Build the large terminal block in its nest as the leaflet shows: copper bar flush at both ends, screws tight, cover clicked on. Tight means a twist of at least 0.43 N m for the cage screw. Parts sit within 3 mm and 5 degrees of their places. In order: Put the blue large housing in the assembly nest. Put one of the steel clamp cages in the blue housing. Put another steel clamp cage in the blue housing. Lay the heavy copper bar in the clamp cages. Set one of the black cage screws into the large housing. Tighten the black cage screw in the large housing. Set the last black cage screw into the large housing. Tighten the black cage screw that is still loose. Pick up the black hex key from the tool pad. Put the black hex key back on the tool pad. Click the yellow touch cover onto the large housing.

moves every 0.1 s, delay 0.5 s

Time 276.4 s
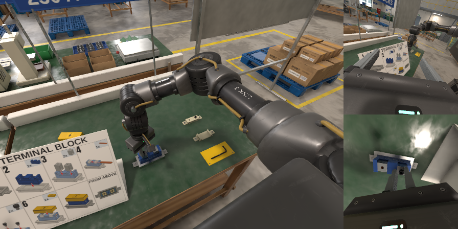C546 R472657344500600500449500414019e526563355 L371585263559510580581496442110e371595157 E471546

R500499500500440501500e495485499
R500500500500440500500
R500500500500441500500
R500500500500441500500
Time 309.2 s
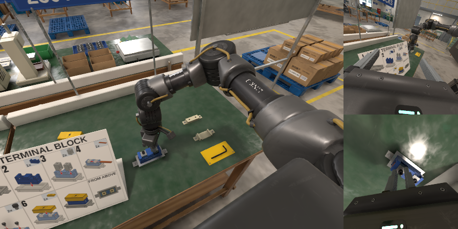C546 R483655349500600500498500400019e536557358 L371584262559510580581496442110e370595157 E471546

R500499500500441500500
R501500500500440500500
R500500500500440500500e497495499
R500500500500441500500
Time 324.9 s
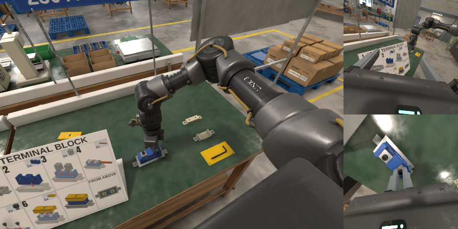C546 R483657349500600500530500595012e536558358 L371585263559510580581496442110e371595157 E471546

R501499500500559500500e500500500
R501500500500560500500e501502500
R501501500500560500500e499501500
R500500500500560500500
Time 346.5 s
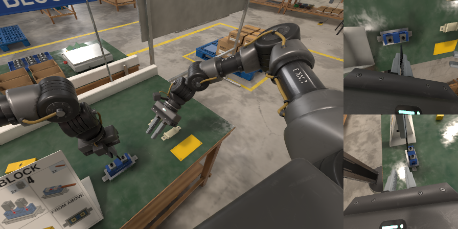C546 R481628346442564450435500576022e574548358 L445632327507600506595491530005e396544286 E471546

hold
hold
hold
hold
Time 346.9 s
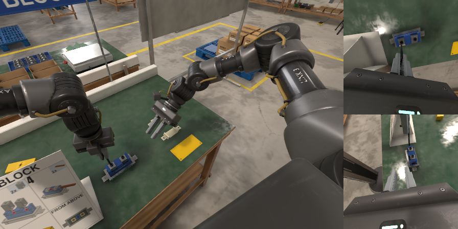C546 R481628346442564450435500576022e574548358 L441633326500600500597500525005e400541287 E471546

hold
L499504503
L499509505500499501500
L500509504
L501507502
L500505500
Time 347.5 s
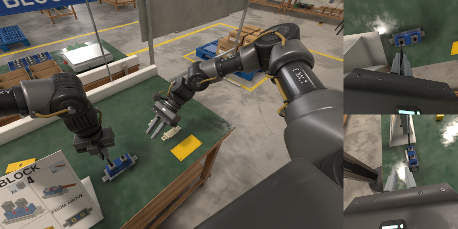C546 R481628346442564450435500576022e574548358 L441633326501600500597499525005e400541287 E471546

L500504499
L500505499
L500506499
hold
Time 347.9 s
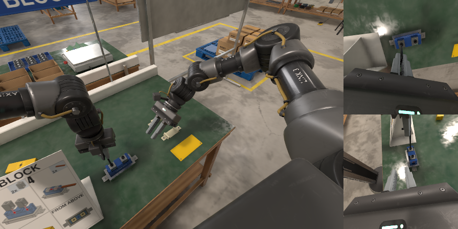C546 R481628346442564450435500576022e574548358 L441637328500600500597500526005e401544289 E471546

hold
L499502499
L499498499
hold
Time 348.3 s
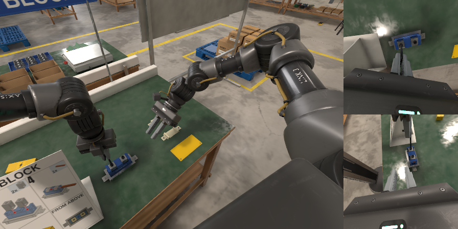C546 R481628346442564450435500576022e574548359 L441637328500600501597500526005e401544289 E471546

hold
L500501499
L500503499
L500505500
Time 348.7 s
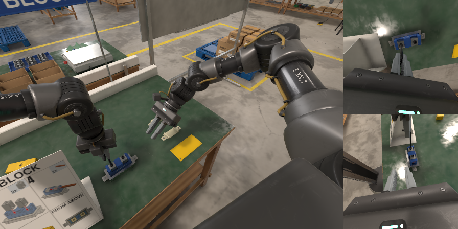C546 R481628346442564450435500576022e574548358 L441637328500600501597500526005e401544289 E471546

L500504500
L500502500
hold
hold
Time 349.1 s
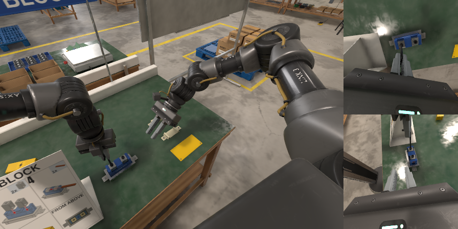C546 R481628346442564450435500576022e574548358 L441638328500600500597500526005e401544289 E471546

L500501499500505500500
L499501499500511500500
L499501500499514500500
L499501500499514500500
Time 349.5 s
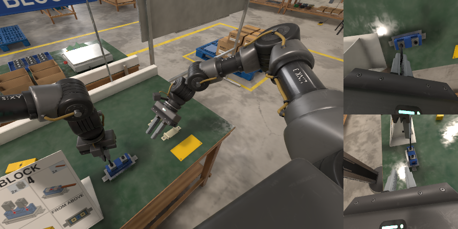C546 R481628346442564450435500576022e574548358 L441638328500600500597500526005e401545289 E471546

L499501498500513500500
L498501499500514499500
L498501500499514499500
L499501499500514500500
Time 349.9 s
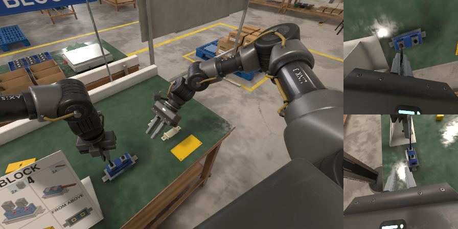C546 R481628346442564450435500576022e574548358 L441638328500600500599500513005e401544289 E471546

L499501499500511500500
L500501499500508500500
L500501499500507500500
L500500500500500500500
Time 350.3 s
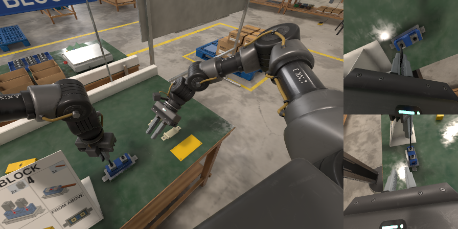C546 R481628346442564450435500576022e574548358 L440638328500600500600500494005e401543289 E471546

hold
hold
hold
hold
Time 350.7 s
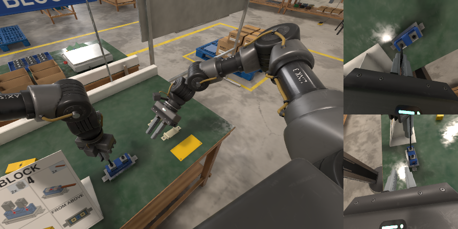C546 R481628346442564450435500576022e574548358 L440638327499600500599501483005e401542289 E471546

L500500500500492500500
L501500500500486500500
L501500500500489500500
hold
hold
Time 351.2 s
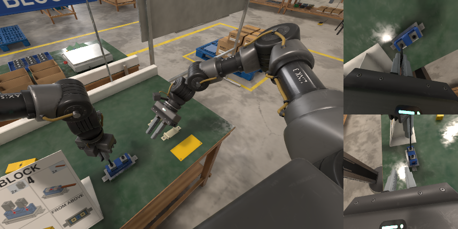C546 R481628346442564450435500576022e574548358 L440638328499600500599501486005e401542289 E471546

L500497500
L500495500
L500493500
L500494499
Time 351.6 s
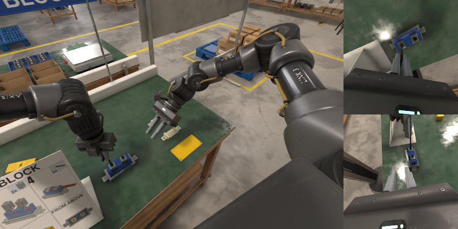C546 R481628346442564450435500576022e574548358 L440638328499600500600501500005e401543289 E471546

L500496499
hold
hold
hold
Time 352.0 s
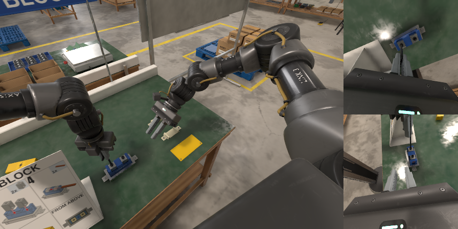C546 R481628346442564450435500576022e574548358 L440637328499600500600501500005e401542288 E471546

L504494503500502500500
L509489508500505500500
L516489513500508499500
L521492516500510499500
L518499513500508500500
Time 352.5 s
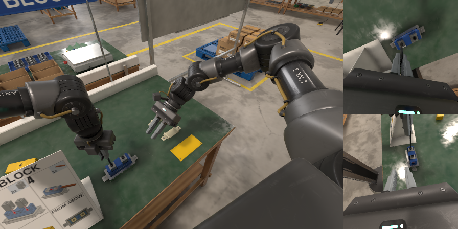C546 R481628346442564450435500576022e574548358 L440636327499600500600501500005e401542288 E471546

L510505507501505500500
L504505502
hold
hold
